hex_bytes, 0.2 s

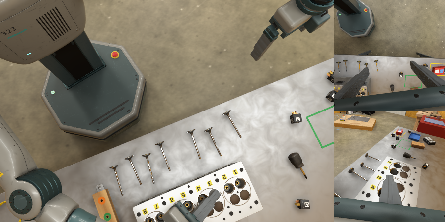R 138 893 -59, 60 60 53, 66 1 -75, 0. L 271 672 318, 0 100 0, 83 0 55, 128. Base. Camera 1872, 0 98 21, 100 0 0

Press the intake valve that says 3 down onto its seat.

83380D7D57FE8127FCFF47F4803807800800800000800800800
